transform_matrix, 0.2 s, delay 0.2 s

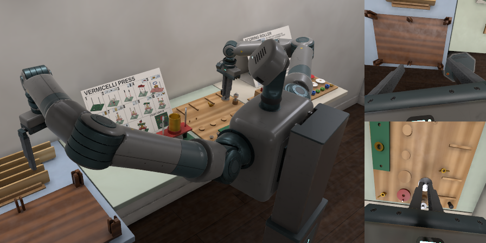R 542 -531 97, 0 0 -100, 98 -22 0, 15. L 500 518 342, 0 0 -100, 0 -100 0, 128. Base. Camera -373 969 1080, 52 -65 -56, -77 -64 3
right matrix: 0.221 0.975 0.002 0.542 0.975 -0.221 0.005 -0.531 0.005 0.001 -1.000 0.097; gripper: 0.015
left matrix: 1.000 0.001 -0.001 0.500 0.001 -1.000 0.000 0.518 -0.001 0.000 -1.000 0.342; gripper: 0.128
base: 0.000 0.000 0.000

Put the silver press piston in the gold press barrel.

right matrix: 0.220 0.975 -0.002 0.544 0.975 -0.220 0.005 -0.428 0.004 -0.003 -1.000 0.146; gripper: 0.009
left matrix: 1.000 0.001 -0.001 0.501 0.001 -1.000 0.000 0.519 -0.001 0.000 -1.000 0.341
